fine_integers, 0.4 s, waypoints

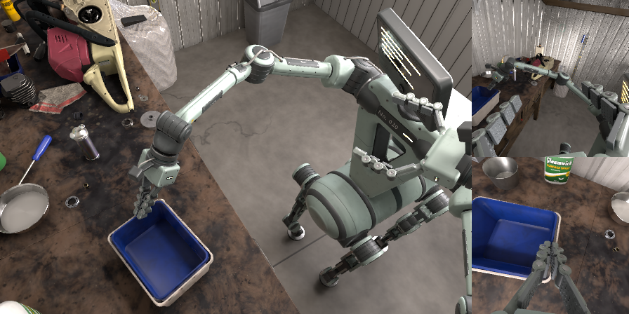R 836 -132 119, 55 15 -82, 22 -97 -3, 2. L 395 78 402, 26 -95 -18, -87 -31 39, 116. Camera 825 297 880, -29 -49 -82, -86 51 1
83578,-13194,11881,-28874,-3127,-9071,192,39530,7780,40233,16864,-8103,10157,11598

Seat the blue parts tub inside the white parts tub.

83585,-13179,11896,-28895,-3130,-9057,1400,39529,7796,40230,16863,-8103,10157,11600
